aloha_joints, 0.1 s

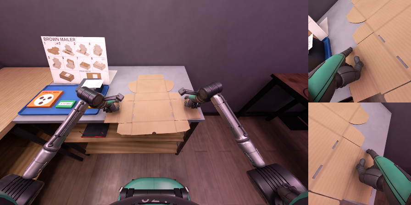R joints 25 27 -19 109 21 -94 29, 494 -205 806, -23 3 -97, 97 -8 -24, 0, tips 38 83 86, 27 144 95, 6 36 72, -9 33 67, -19 33 63. L joints 19 34 -18 115 25 -91 32, 469 225 803, -21 -2 -98, -97 -8 22, 0, tips 38 -83 86, 25 -145 95, 5 -36 72, -9 -33 67, -19 -34 62. Torso joints 236. Base. Head 0 41. Camera 141 0 1284, 66 0 -75, 0 -100 0
[0.340, 0.587, -0.309, 2.004, 0.435, -1.587, 0.560, 0.00, 0.038, -0.083, 0.086, 0.025, -0.145, 0.095, 0.005, -0.036, 0.072, -0.009, -0.033, 0.067, -0.019, -0.034, 0.062, 0.436, 0.464, -0.328, 1.895, 0.375, -1.635, 0.510, 0.00, 0.038, 0.083, 0.086, 0.027, 0.144, 0.095, 0.006, 0.036, 0.072, -0.009, 0.033, 0.067, -0.019, 0.033, 0.063, 0.236, 0.000, 0.000, 0.000, -0.001, 0.718]

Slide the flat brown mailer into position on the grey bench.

[0.306, 0.597, -0.304, 2.043, 0.440, -1.609, 0.575, 0.00, 0.038, -0.083, 0.086, 0.031, -0.148, 0.090, 0.005, -0.035, 0.073, -0.009, -0.033, 0.067, -0.018, -0.033, 0.063, 0.347, 0.499, -0.298, 2.003, 0.386, -1.660, 0.530, 0.00, 0.038, 0.083, 0.086, 0.024, 0.141, 0.099, 0.006, 0.035, 0.073, -0.010, 0.033, 0.068, -0.018, 0.034, 0.063, 0.236, 0.000, 0.000, 0.000, -0.001, 0.718]
